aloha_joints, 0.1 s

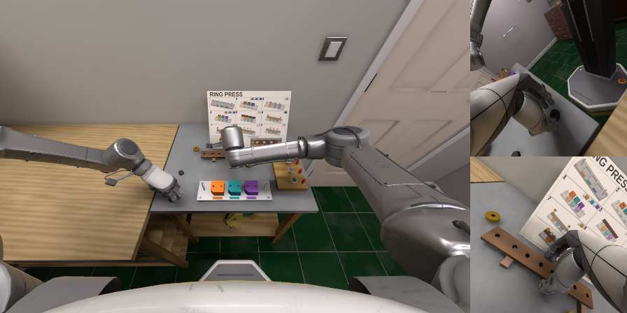R joints 67 28 -86 102 29 -79 97, 639 27 29, 1 0 -100, 100 0 1, 49, tips 13 18 134, 25 83 136, 7 83 135, -11 44 71. L joints 81 76 -126 111 -35 34 68, 410 259 29, 0 -1 -100, 34 94 -1, 29, tips 15 -28 134, 26 -73 136, 7 -74 135, -11 -43 71. Torso joints 713. Base. Head 0 50. Camera 133 2 607, 64 0 -77, 0 -100 0
[1.416, 1.325, -2.192, 1.942, -0.609, 0.587, 1.179, 0.28, 0.015, -0.028, 0.134, 0.026, -0.073, 0.136, 0.007, -0.074, 0.135, -0.011, -0.043, 0.071, 1.162, 0.486, -1.499, 1.773, 0.510, -1.382, 1.697, 0.47, 0.013, 0.018, 0.134, 0.025, 0.083, 0.136, 0.007, 0.083, 0.135, -0.011, 0.044, 0.071, 0.713, 0.000, 0.000, 0.000, -0.001, 0.869]

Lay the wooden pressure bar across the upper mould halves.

[1.416, 1.325, -2.192, 1.941, -0.609, 0.587, 1.179, 0.28, 0.014, -0.028, 0.134, 0.026, -0.073, 0.136, 0.007, -0.073, 0.135, -0.011, -0.043, 0.071, 1.160, 0.485, -1.499, 1.770, 0.507, -1.379, 1.696, 0.38, 0.014, 0.023, 0.134, 0.025, 0.078, 0.136, 0.007, 0.078, 0.135, -0.011, 0.043, 0.071, 0.713, 0.000, 0.000, 0.000, -0.002, 0.869]
